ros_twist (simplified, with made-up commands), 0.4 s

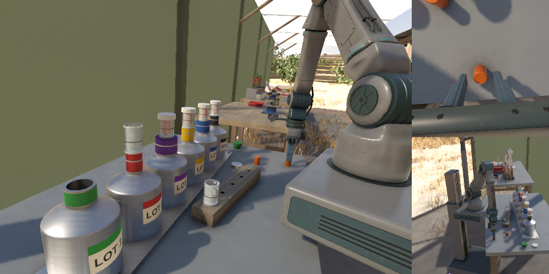R 316 -253 43, 0 0 -100, 33 -94 0, 42. Base. Camera 49 613 338, 61 -75 -27, -76 -64 6

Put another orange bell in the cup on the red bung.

twist: {linear: {x: 0.001, y: 0.001, z: -0.004}, angular: {x: 0.00, y: 0.00, z: 0.00}}
gripper: {position: 0.018}
cmd_vel: {linear: {x: 0.000, y: 0.000}, angular: {z: 0.000}}
